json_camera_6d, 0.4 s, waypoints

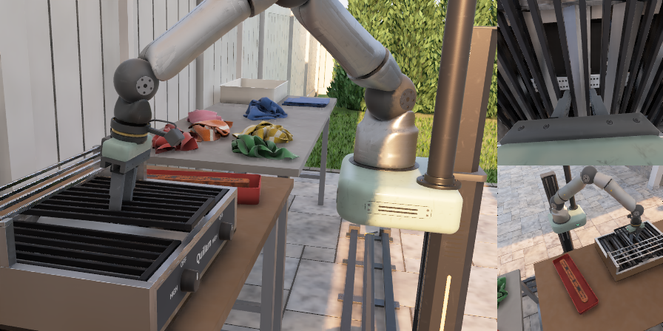R -235 64 958, -19 94 28, -21 24 -95, 36. Camera 441, 3 -97 -26
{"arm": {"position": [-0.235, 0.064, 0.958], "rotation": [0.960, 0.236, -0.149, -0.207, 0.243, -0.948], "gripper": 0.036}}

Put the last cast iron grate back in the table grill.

{"arm": {"position": [-0.247, 0.058, 0.958], "rotation": [0.959, 0.245, -0.145, -0.206, 0.243, -0.948], "gripper": 0.026}}
